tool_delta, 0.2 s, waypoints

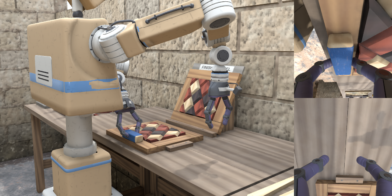R 247 276 1052, -1 100 0, -82 0 -58, 54, tips 0 -36 146, 0 35 147. L -64 359 1218, 28 87 -41, 83 0 56, 30, tips 0 22 145, 0 -25 146. Base. Camera 487, 0 17 98, 100 1 0

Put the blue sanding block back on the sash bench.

R500500500500500500501t500500500i500500500 L531500487500500500485t500467483i500548472 B500500500
